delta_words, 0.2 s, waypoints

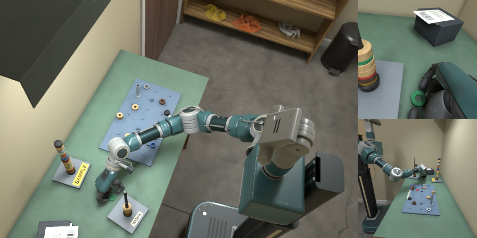R -140 1327 419, 26 91 -31, -77 1 -64, 24, tips 16 20 106, 16 74 108, 7 43 74, -10 40 66, -21 39 59. Camera 1332, 8 85 52, 100 -10 0

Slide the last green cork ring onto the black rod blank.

R left 5 down 10 near 2 tipaway 0 close 1t500501500i500500500m500500500r500500500l501500500
